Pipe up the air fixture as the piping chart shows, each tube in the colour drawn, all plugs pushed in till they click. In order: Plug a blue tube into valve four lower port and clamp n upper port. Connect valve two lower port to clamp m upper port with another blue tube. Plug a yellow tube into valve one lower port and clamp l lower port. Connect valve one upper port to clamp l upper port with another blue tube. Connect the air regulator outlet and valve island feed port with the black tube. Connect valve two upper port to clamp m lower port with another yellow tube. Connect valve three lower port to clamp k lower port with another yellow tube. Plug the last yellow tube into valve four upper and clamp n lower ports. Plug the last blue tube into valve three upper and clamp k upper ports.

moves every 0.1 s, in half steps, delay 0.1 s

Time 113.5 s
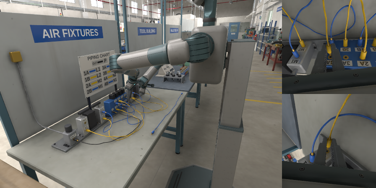C520 R498641646498568573467568435013e558543630 L464628581476592532455519413012e464534482

hold
hold
hold
hold
hold
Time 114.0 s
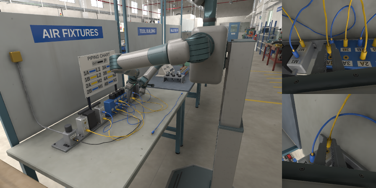C520 R498641646498569573467568435013e559543630 L464628582476592532455519413012e464534482

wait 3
R494496501 L494496501
R490494503 L490496503
R486494505 L486496505
R484496505500498500500 L485496507
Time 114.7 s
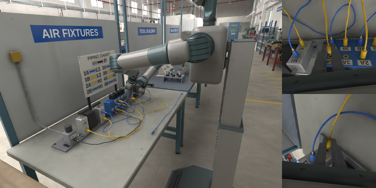C520 R497641647498569573466568435013e558543630 L463627582476592532455519413012e464534482

R480496507 L481496509
R476496509 L477498511
R471498513 L471498513
R467498515 L467498515
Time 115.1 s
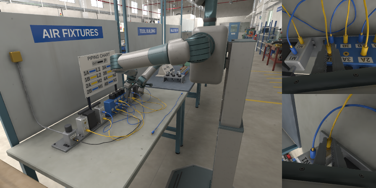C520 R494641648499569573467568435013e557543629 L461627584477592532455519413012e465534483

R469498515 L469498515
L473500513
hold
R481498509 L481500509
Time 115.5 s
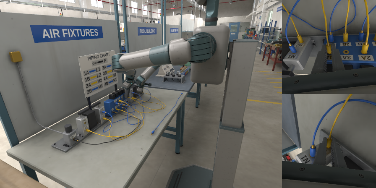C520 R493641649500569572467568435013e555544627 L459627584478592531455518413013e466535485

R493498502 L493500502
R505498496 L505500496
R506498495 L506498495
R506498495 L506498495
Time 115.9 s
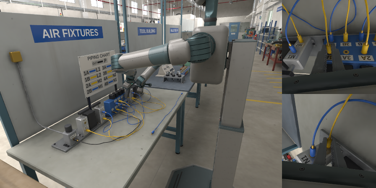C520 R493641649499569573467568435013e555544628 L459627584476592532455519413012e465534484

hold
L504498495
hold
R504496495500500500510 L504498495500500500510
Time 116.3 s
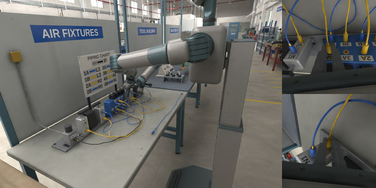C520 R493641649498568573467568435013e556543629 L459627584476591532455519413012e464534484

R504496495498500499507
hold
hold
hold
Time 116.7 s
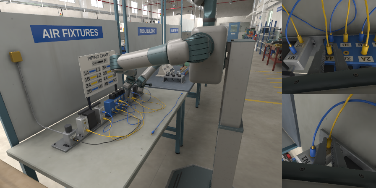C520 R493641649498569572467568434013e556543629 L460627584476592532455519413022e464534483

hold
hold
hold
L502496497
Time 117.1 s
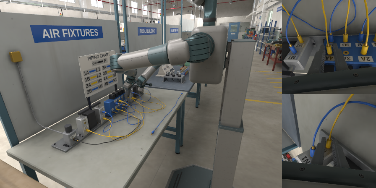C520 R493641648498569572467568434020e556543629 L460627584476592532455519413022e465534483

L507478490
L514456478500498500503
L528446451498488499500
R502494494 L540450425497474498500
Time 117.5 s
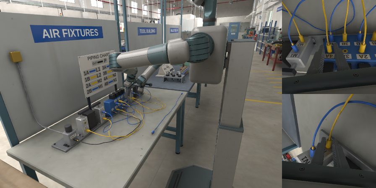C520 R493641649498569572467568434020e556543629 L461623582476592532455519413025e464532482

R503480480 L547466406494464498500
R503464462 L549480397494458498500
R503440438 L549494392494456498500
R505424419 L549502392492454497500
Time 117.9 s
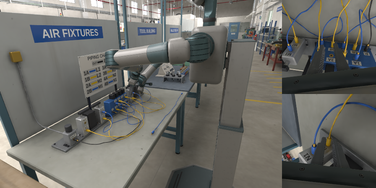C520 R494637645498569572467568434020e556541629 L469617566471592524475517405025e460527476

R503410405 L551510391492454497500
R508410404502502501505 L549514392492452497500e495518479
R528422424499512504500 L549518392492452497500e497522480
R554440453497522510500 L549520392492452497500
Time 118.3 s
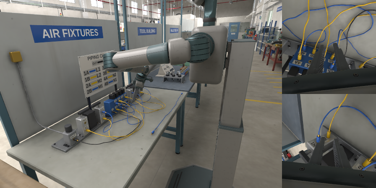C520 R494622629497569572466568434024e553535629 L477619548467594512503514401025e458529470

R581464488495532514500e527474525 L551522394492454497500
R596484511494538518500e544476535 L553522395492454497500
R603498526493542520500 L553522395492454497500
R603504529493542520500 L551522394492454497500
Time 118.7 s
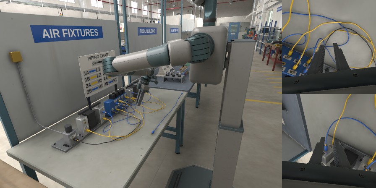C520 R508617627504571570448561440025e557530632 L486623529468595499531510405025e458535466

R603510529493542520500 L551522394494454498500
R603512526493542520500 L553522395494454498500
R601514527493542520500 L551526396492454497500
R601518527493540520500 L550530398492454497500
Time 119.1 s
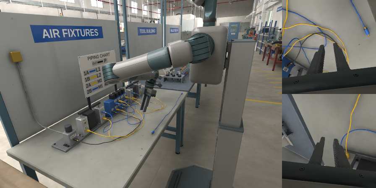C520 R526619632512575565427551454025e572531640 L495627511471595488556507418025e458543460

R601520527493540520500 L549534400492454497500e508544456
R600520526493540522500 L549538400494454498500e503524462
R600518526493542522500 L546540404494456498500e503520462
R600518526493542522500 L542540412494460498500e505528456
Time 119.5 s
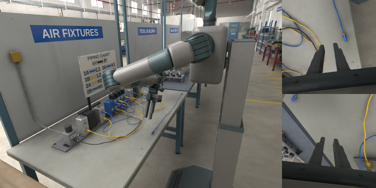C520 R544622637517580558412539472025e590533646 L503633493477595477577503437025e459551452

R600518526493540520500 L535532429495468496500
R598520525493540520500 L526524447497476498500
R598522525493540520500 L515514469498486499500
R598522525492542521500
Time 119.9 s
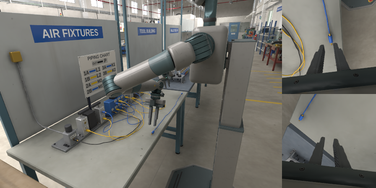C520 R559626641519584551404527491025e610532649 L508639482483594471587500451025e460556445

R597524527492540521500 L502500494
R595526526492540521500
R595530526495540521500
R594532524495540521500
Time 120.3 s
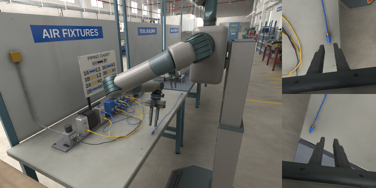C520 R578631647520589540402513518025e631530648 L509639481484594470589500454025e461557443

R591534522493538520500
R583532522493536520500
R567526517495530516500
R549518511496522512500
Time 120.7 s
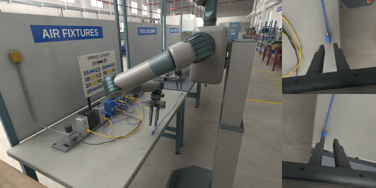C520 R594637651517593533408503540025e648525644 L509639480484594470589500454025e460557443

R528510506
hold
hold
hold
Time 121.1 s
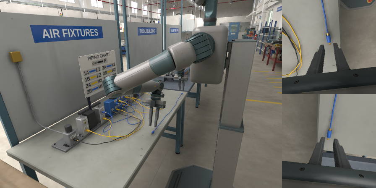C520 R599640652516594530411500546025e654523642 L509639480484594470589500454025e460557443

R502512497 L501516498
R502528497 L503532500
R503544500 L504546498
R502548501 L503548500500500500500
R501544498 L503546500
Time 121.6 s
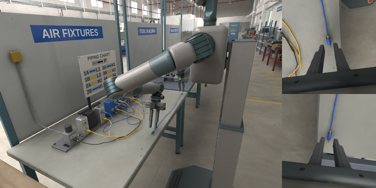C520 R599643652516594530411500546025e652525643 L509643481484594470589500454025e462559443

R501536498 L503538500
R502522497 L503524500
hold
hold
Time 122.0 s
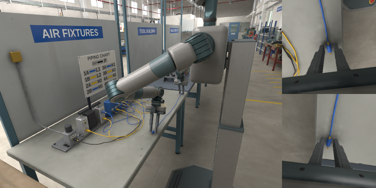C520 R599651653516594530411500546025e648528644 L510651481484594469589500454025e464563443

R500498497500502500475 L501500496500500500474
hold
hold
hold
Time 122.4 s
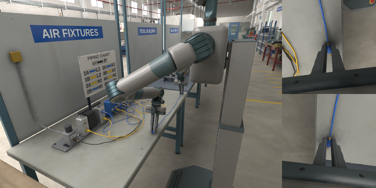C520 R599652653516594530412500547013e648528644 L510652481484594469589500454013e464563443

hold
hold
R497476490500498500500 L502482501
R487456483500496500500 L499464504500502500500
R460444466502486501500 L482450504500510500500
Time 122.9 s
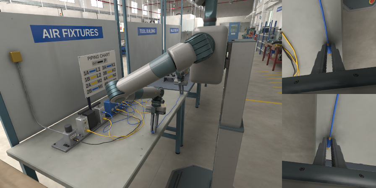C520 R599650652516594530411500546013e648528644 L510650481484594469589500454012e464563443

R431444452502476501500 L463446500500520500500
R408448440500468500500 L442448495500530500500
R397452434500466500500 L430454491500536500500e471426479
R394456432500464500500e424520516 L426458490499538502500
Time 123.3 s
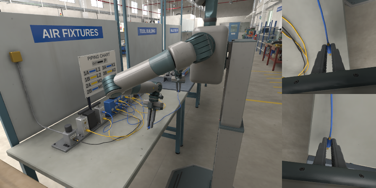C520 R586640644511594532405500533013e646528645 L503641481481594472582500442012e460555442

R394458432500462500500e415520514 L424460492499538502500
R392462431500462500500e403520513 L423462490499538502500
R392466428500462500500e400522511 L421466489502538501500
R392472428502464501500e391522507 L419470488502538501500
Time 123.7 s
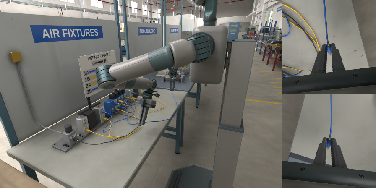C520 R567634632503594534401500510013e632531648 L489634480474594477566500425012e455542437

R389474428502464501500 L417472488502538501500
R389478428502462501500 L417476488499538502500
R388478430500462500500 L417478488499538502500
R389480428500462500500 L417478488499538502500
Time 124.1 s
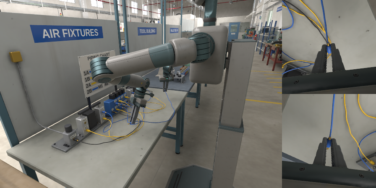C520 R549630622496594534400499490013e613535648 L476630479469594483549500413012e454531427

R387478427500462500500 L417478488502538501500
R387478427500462503500 L418478490502538501500
R389480428500462503500e387500471 L418480490502538501500e514466433
R390480427499462502500 L418478490502538501500e517480433
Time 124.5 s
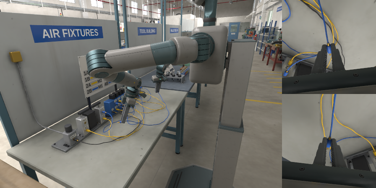C520 R529627610489594533405500468013e593538646 L461627477466594490527500404012e454523416

R390480427500462500500 L418478490500538500500
R390480427500464500500 L417478491499538502500
R390480427502464501500 L417480491500538503500
R389482428500462503500 L417484491500538503500e518492451
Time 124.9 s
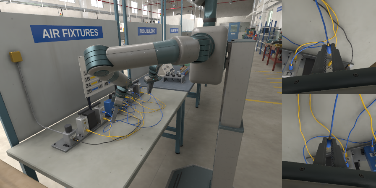C520 R507623595481594529417500445013e574537640 L444623476464593499501500400012e457518404

R389486428499462502500 L418486490502538501500e520500450
R389490428499462502500 L418492490502538501500
R389494428500462503500 L416494490502538501500
R389498428500462503500 L416498490500538503500
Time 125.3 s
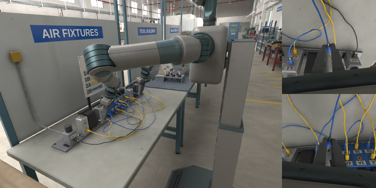C520 R489621584475594525430500429013e557535632 L431622474465593507481500402012e460516396

R389502431500464503500 L418502494500538503500e506502492
R399514441499468502500 L428516497499530502500e499522504
R412526455499474502500 L440530501499522502500
R435530480499482502500 L455530507
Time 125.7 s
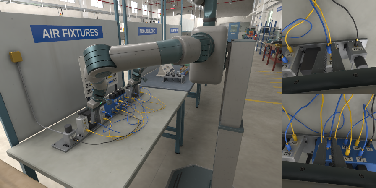C520 R467623571470594518449500414013e543535621 L414624473467593515458500409012e461516393

R457526501 L469522512
R480514510 L485508511
R494506508 L495500506
hold
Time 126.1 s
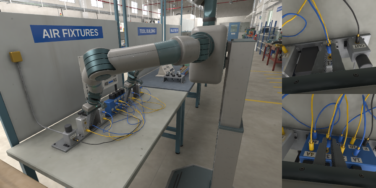C520 R459627570469594516454499411013e539537616 L409628474468593516455500411012e460520397

hold
hold
hold
hold
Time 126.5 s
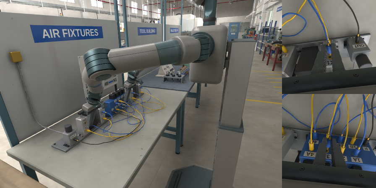C520 R459627570468593516454499411013e539538616 L408628474467593516455500411012e460520397

R503498502 L505496504500502500500
R505498504 L506496505
R505498504 L505496504
hold
R503498502
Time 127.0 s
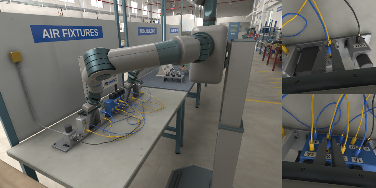C520 R459627571468593516454499411013e539538616 L409628475467593517454500411012e460520397

hold
hold
R498498503 L498496503
R492498507 L494496505
R488498509 L490496507
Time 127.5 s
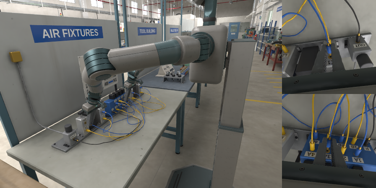C520 R458627571468593516454499411013e539538616 L408628475467593517454500411012e460520397

R486498509 L487496508
R483498510 L482496511
R478498513 L478496513
R470498517 L470498517
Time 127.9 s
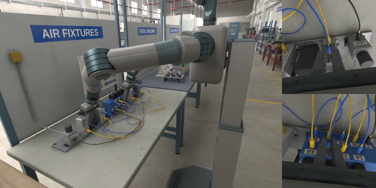C520 R456627572469594516454499411013e538537615 L406627476468593516454500411013e459520399

R466498520502500501500 L466498520
R470500517 L467498518
hold
L478498513
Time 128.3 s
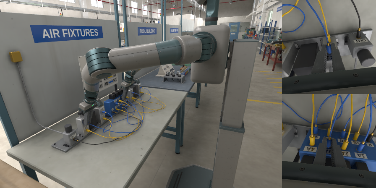C520 R454627574471594515454500411013e537537613 L404627477470594515454500411013e458520403

R482500511 L482498511
R494500505 L494498505
R506500499 L506498499
R508500499 L508498499
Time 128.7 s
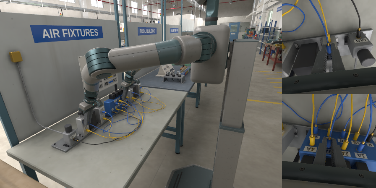C520 R454627574470594515454500411013e537537613 L404627477469594515454500411012e458520403

hold
hold
hold
R504498501500500500510 L504496501500502500510
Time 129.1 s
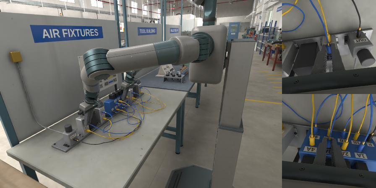C520 R454627574468593516454500411013e538537615 L404627477468593516454500411012e458520401

hold
hold
hold
R504494498 L504496501
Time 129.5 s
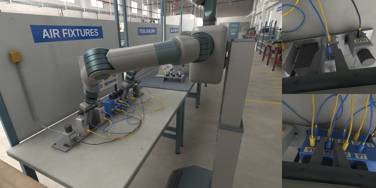C520 R454627573468594516454500411023e538537615 L404627477468593517453500412022e458520400

R510482497 L510482497
R518464493500500500503 L519464491
R539448484 L539448481500500500503e511470468
R561442471 L560440472
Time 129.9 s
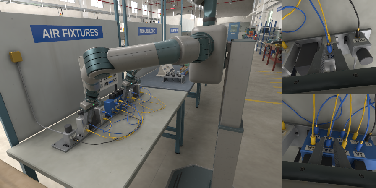C520 R456624573468594516454500411026e538536615 L406624476468593517454500411024e459519399

R580444462 L580440462
R588444458 L589442456500498497500
R592446456500500497500 L592446456
R592446456500502497534 L592446456500500497534
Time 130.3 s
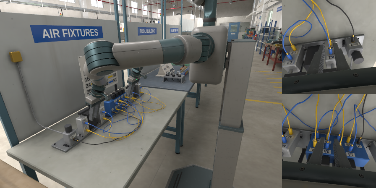C520 R467615567468593516454500411026e541531620 L417615470468593517454500411025e464513387

R588450458 L588450458e539480440
R580456462 L578454461498500496500e536486447
R564464470500500497500 L564464470e527490463
R547476480 L545474479e520496473
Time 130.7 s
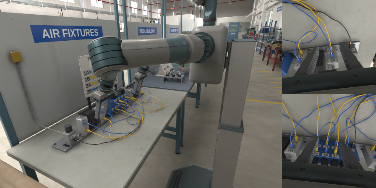C520 R482606559468594516454500411060e542527622 L432606463469593517454500411059e472510375

R527486490 L527486490e509498487
L512494497e501496498
R506498499
hold
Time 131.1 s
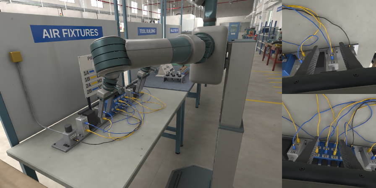C520 R488603556469594516454500411060e542525622 L438603460470594516454500411059e475510371

hold
hold
hold
R503498500
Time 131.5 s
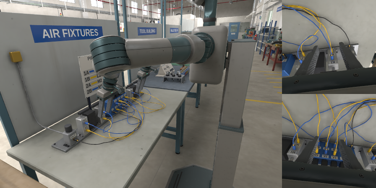C520 R488603556470594516454500411060e542525622 L438603460470594516454500411059e475510371

R503498500
hold
hold
hold
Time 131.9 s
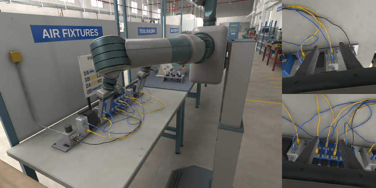C520 R488603556470594516454500411060e542525622 L438603460470594516454500411059e474510371

done
